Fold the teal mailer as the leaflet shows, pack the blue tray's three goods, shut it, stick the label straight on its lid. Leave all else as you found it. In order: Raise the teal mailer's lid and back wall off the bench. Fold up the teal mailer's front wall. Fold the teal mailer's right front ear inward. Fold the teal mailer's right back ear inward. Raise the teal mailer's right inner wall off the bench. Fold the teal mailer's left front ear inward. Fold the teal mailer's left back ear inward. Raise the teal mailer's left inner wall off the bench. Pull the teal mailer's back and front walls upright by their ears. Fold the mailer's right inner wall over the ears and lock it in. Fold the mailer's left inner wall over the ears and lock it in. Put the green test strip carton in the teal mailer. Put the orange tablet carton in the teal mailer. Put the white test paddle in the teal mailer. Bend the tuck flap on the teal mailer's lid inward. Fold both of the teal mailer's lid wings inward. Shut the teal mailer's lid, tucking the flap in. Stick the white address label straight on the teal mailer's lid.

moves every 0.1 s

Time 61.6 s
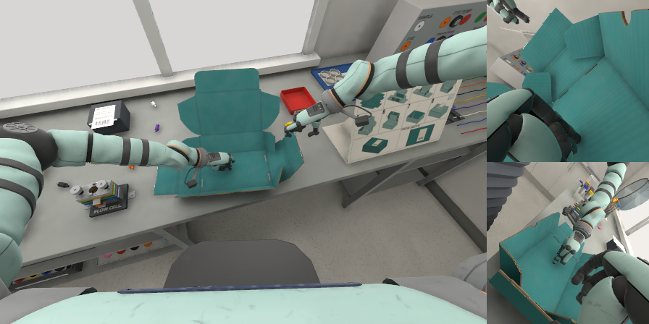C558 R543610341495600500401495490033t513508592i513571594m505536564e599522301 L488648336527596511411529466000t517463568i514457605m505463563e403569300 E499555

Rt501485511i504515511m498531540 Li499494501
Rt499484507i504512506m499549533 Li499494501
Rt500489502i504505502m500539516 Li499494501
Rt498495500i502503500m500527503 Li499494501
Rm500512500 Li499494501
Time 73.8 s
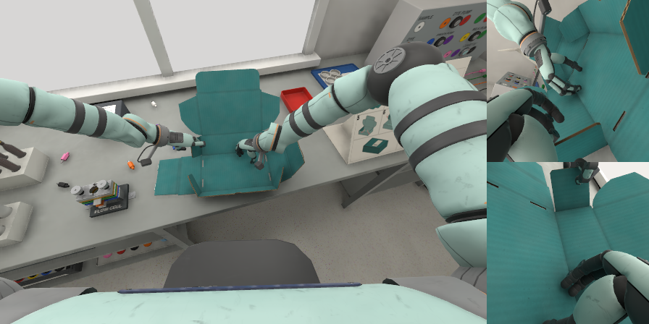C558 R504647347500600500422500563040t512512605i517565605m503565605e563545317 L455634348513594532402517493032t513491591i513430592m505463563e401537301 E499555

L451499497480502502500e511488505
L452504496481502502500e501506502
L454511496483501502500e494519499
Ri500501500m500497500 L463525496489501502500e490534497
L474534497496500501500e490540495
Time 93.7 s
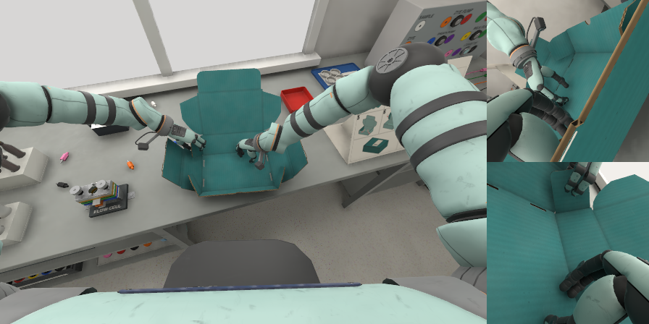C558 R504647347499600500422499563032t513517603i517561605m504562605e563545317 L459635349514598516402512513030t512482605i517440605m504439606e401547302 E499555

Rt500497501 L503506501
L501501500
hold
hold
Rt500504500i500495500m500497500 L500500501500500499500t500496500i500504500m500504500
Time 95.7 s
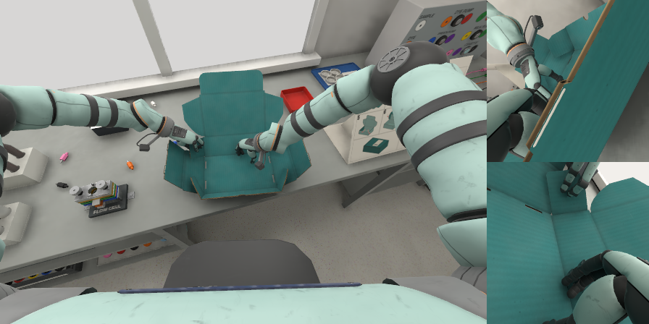C558 R504647347499600501422499563042t513512605i517569606m503563606e563544316 L459637349516598516402514514002t512470604i518457606m504454605e401549301 E499555

R501501498t500502500i500490499 Lt504470485i498518490m500511495
R502498497499500499500t500503500m501500500 L500499499t507461475i498526483m501514492
R502490496t500504500m500499500 L499500499t507463476i498526483m501515492
R501472497t500504500m500498500 L499500498
R505461494501498499500m500498500
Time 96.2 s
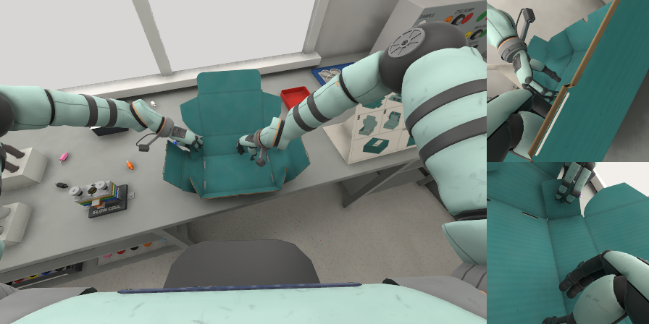C558 R504639345500600501422500563033t513516605i517561606m504562606e563538315 L458636349516597516402514514000t513467604i518458605m504456605e401549301 E499555

R518466480505493498500t500503500
R530473467510489498500
R535476462512487499500e545482487
R536477462511486498500e541483484
R534477462511486498500e543486480
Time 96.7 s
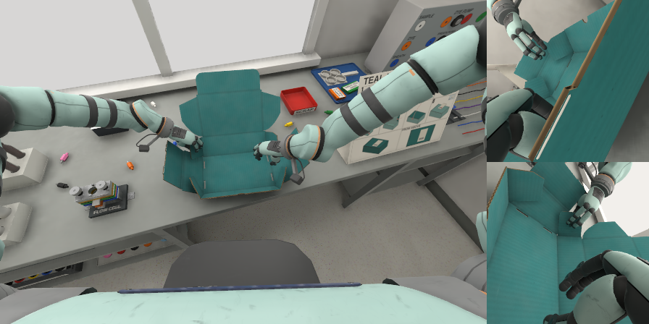C558 R521625329502598520410492544030t513518605i517561606m504561606e583525309 L458636349516597516402514514000t513467603i518458605m504457604e400549301 E499555

R532482464511487498500e545494478 L500501499500500500500
R529495471509489498500e545509479
R524508483507491498500e538522483
R514520496e519526495
R505523504e503524503
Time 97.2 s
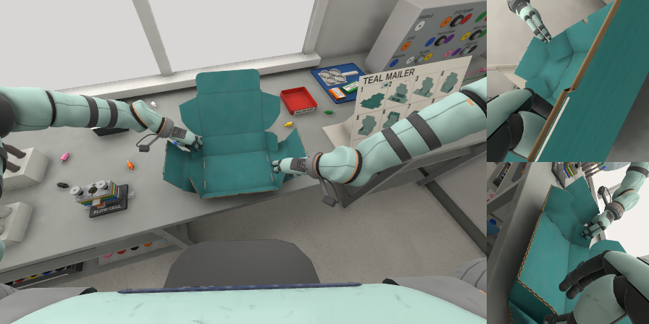C558 R532628320500594533405490529030t513518605i517561606m504561606e602531301 L458637349516597516402514514000t513467604i518458605m504457604e400550301 E499555

R500514504e499513504 L499501500
R499504501500500500500e498505502
hold
hold
hold
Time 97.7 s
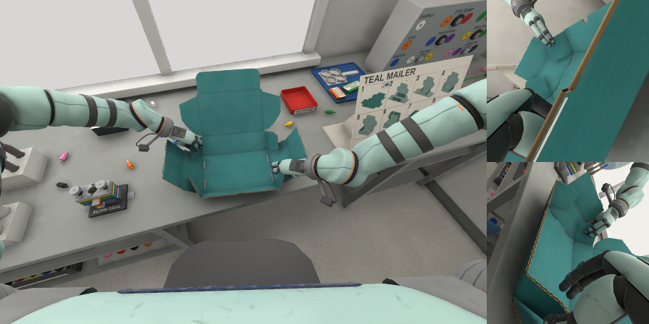C558 R532630321500594533405490528030t513518605i517561606m504561606e602534302 L458636349516597516402514514000t513467604i518458605m504457604e400549301 E499555

hold
R501499499
hold
R500498498
hold
hold
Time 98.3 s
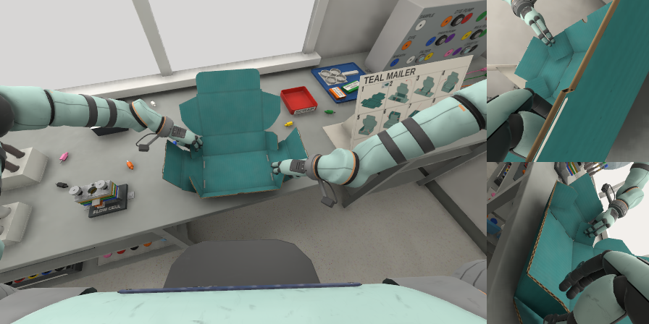C558 R533629320500594533405490528030t513518605i517561606m504561606e603534301 L458636349516597516402514514000t513467604i518458605m504457604e400549301 E499555

R501508505500499500500t500502500i500498500m500498500
R501516509499498500500t500506500i500494500m500494500
R500515509
R498511506t500506500i500494500m500494500
R498506502t500506499i500494499m500493499
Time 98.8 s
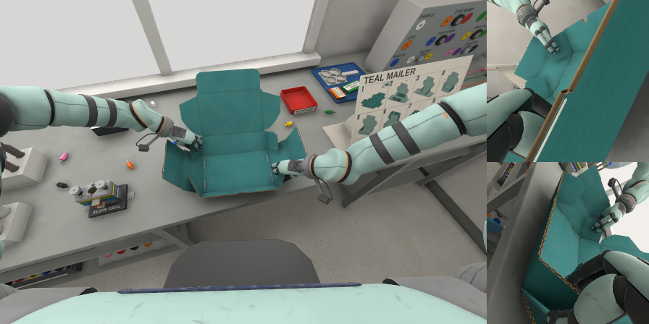C558 R533636324499595532404490527019t513524605i517555606m504556606e602540303 L458636349516597516402514514000t513467604i518458605m504457604e400549301 E499555

Rt500506500i500494500m500494500
R500499499t500506500i500494500m500494500
Rm500495500
Rt500505500i500494500m500494500
R499499500500499499500t500506500i500494500m500494500 L500501499
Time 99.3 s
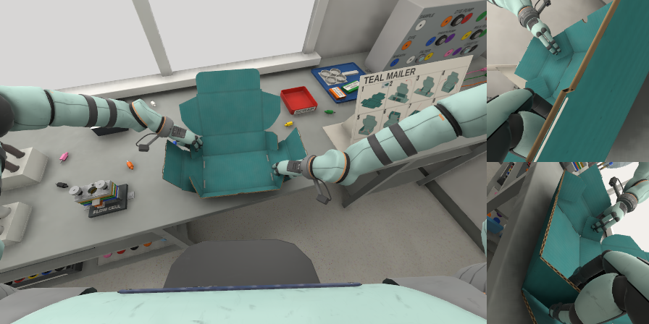C558 R532637324499595532404490527004t513531605i517548606m504547606e602540303 L458636349516597516402514514000t513467604i518458605m504457604e400549301 E499555

R496501504497493494500t500506500i500494500m500495500 L502501495501499502500
R492502508494488489500t500509497i500494498m500497498 L504501491501497504500
R490503510492485489500t503525487i499485492m500493495 L505501491501495506500
R490505509492484490500t506538475i498477485m501488492 L506501493502493509500
R492506508492483492500t507540472i498476483m501487492 L507501494502491510500
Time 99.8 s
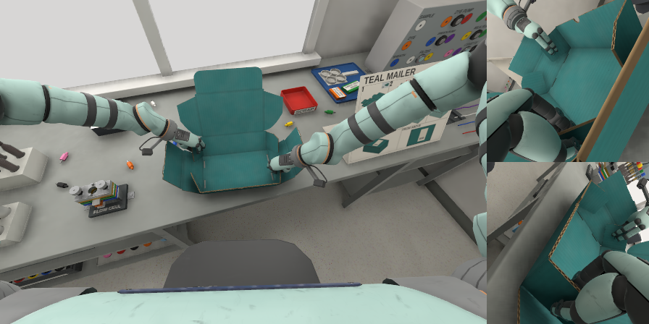C558 R530639327507597524400505508000t512533605i516543606m503544605e587533310 L460636347509598519401507508000t513467603i518458605m504457604e402543302 E499555

R493506507492485495500t507540473i499474484m502486492 L508501494502490510500
R496507507492491497500i498475485 L508502494501490509500
R498508506492497498500 L507502495501491508500m500511494
R499506503495500499500 L503501496501494505500
L501501498500498502500
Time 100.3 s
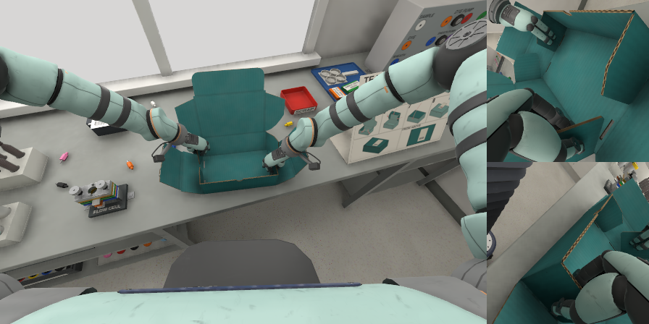C558 R527642331511599510401512488000t513534604i518543605m503544605e579535313 L463636344489597523401491491000t513467604i517458605m504457604e411533306 E499555

L500501498499500501500
hold
hold
L501503494508497502500
L502506490516495504500
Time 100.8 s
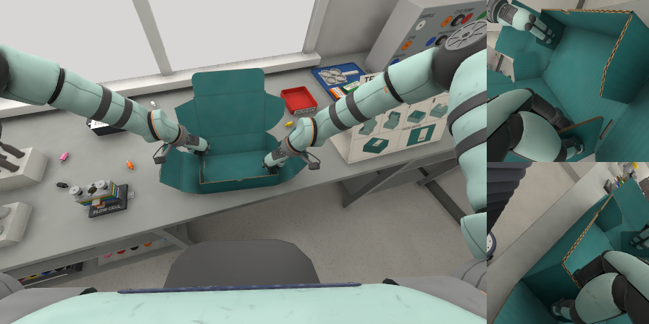C558 R527642331511599509401512488000t512534604i518543605m503544605e580535313 L464637344487595528401490488000t513467603i517458605m504457604e412533306 E499555

L502508489518496503500
L502509490518498502500
L500509490517500500500
L499509491515502499500
L499509492513504498500e480531491
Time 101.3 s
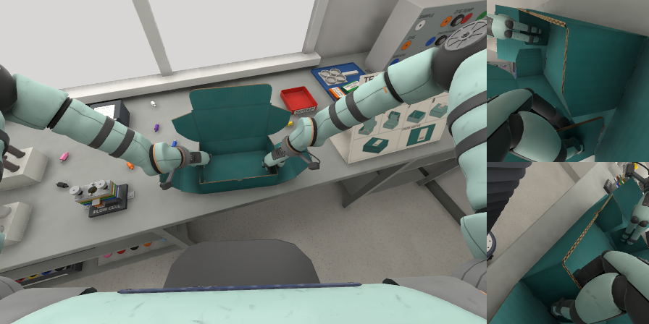C558 R527642331511599510401512488000t512534604i518543605m503544605e580535313 L464640340483582555402492483000t513467603i517458605m504457604e407541305 E499555

L499509493512504498500e479531489
L499509494510503499500e487525492
L499508495507501500500e497518497
L501508496505498501500
L502509496504495502500
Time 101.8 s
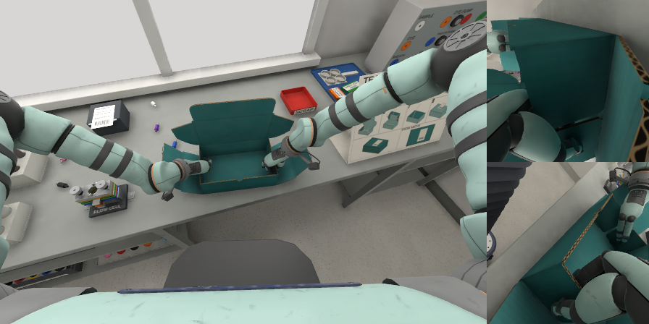C558 R527643331511599510401512488000t512534604i518543605m503544605e580536313 L465642338486568572401496485000t511467603i517458605m504457604e402552302 E499555

Rt507540472m502485490 L501508496503496502500
L501507497502498502500
L501507497
L500506497499499501500
hold
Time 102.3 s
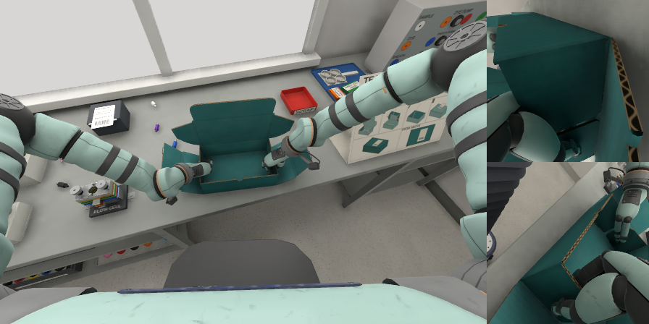C558 R527643331511599510401513488000t512534604i518543605m503544605e580536313 L465643338481564574402495480000t509467603i517458605m504457604e403555303 E499555

hold
L500506497500500500500
L500507497502500501500
L500507497502500501500
L500506497501500501500
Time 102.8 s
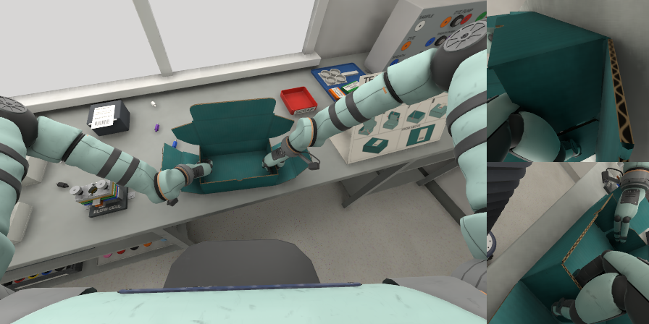C558 R527643331511599510401512488000t512534604i518543605m503544605e580536313 L465643338481562576402495479000t509467603i517458605m504457604e403557302 E499555

hold
hold
R500499500500500500500
hold
hold
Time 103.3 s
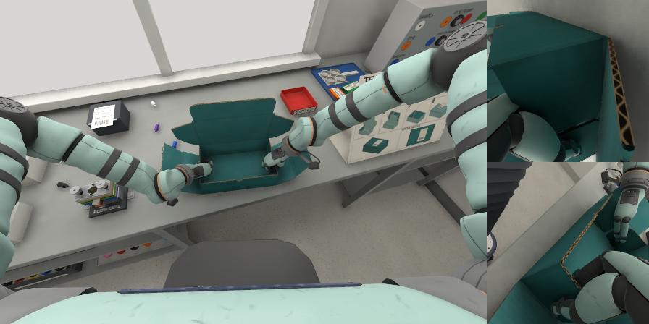C558 R527642331511599509401512488000t513534604i518543605m503544605e580536313 L465643338480562576402495479000t509467603i517458605m504457604e403557302 E499555

L500507497501501500500
Rt506535478i498478487m501487492
Rt502516493i499490495m500494497
Rt500499500i500501500m500501500
Rt500499500
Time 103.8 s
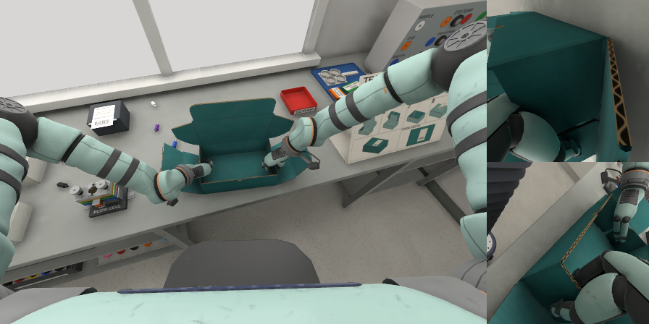C558 R527642331511599509401512488000t513532605i518543605m503544605e580536313 L465643338481561577402495480000t509467603i517458605m504457604e403557302 E499555

Rt500499500i500502500m500502500
Rt500499500i500502500m500503500
Rt500497499i500505500m500505500
Rt500492499i500510500m500509500
hold
Rt500495500
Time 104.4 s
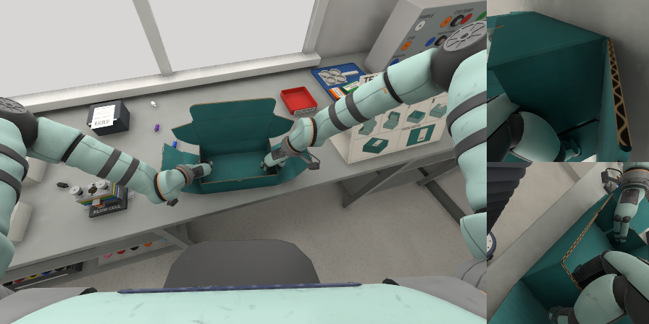C558 R527643331511599510401512488015t513525604i518552605m503553605e580536313 L465643338481561577402495480000t509467603i517458605m504457604e403557302 E499555

hold
hold
Rt500501500
R501495499
R501490499
R501481498
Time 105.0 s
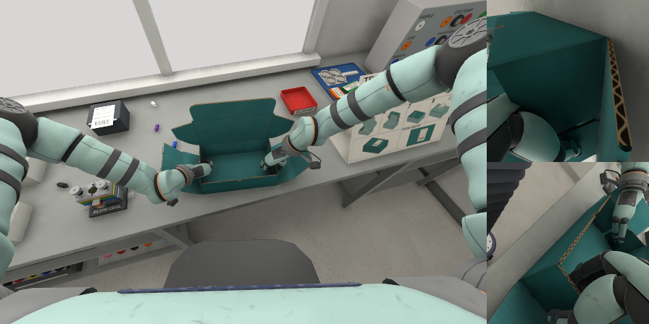C558 R527641331511599510401512489018t513524604i518555605m503555605e580534313 L465643338481561577402495480000t509467603i517458605m504457604e403557302 E499555

R501472497
R500468497500501500500
R500466499501500500500
R504466506509499504500
R509468513520498509500
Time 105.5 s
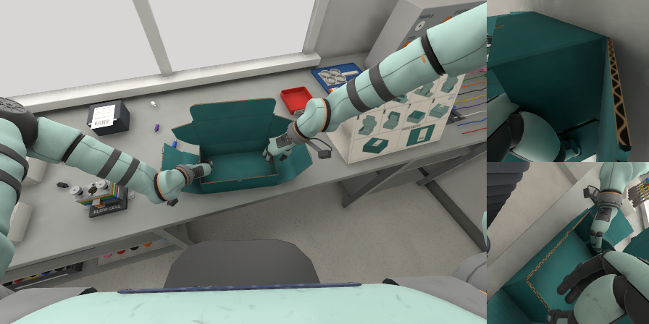C558 R528624332509598516401511489018t513524604i518555605m503555605e584520308 L465643338481561577402495480000t509467603i517458605m504457604e403557302 E499555

R512470516525498511500
R513470517526497512500
R512470517527497512500
R511471518526498512500
R507481520518499508500
